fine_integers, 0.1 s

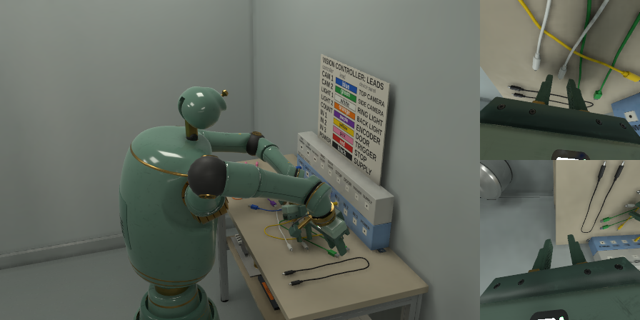R 409 -429 1017, 41 10 -91, -24 97 0, 31. L 458 -105 839, 3 -44 -90, 100 8 -1, 29. Base. Camera -135 -1414 1766, 25 88 -40, 96 -28 -3
40885,-42890,101688,-3314,26844,738,3060,45784,-10547,83901,18815,20443,-4415,2884,0,0,0

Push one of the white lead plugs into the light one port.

40873,-42859,101701,-3314,26842,739,3060,45888,-10470,83747,18872,20439,-4387,2883,17,4,-2
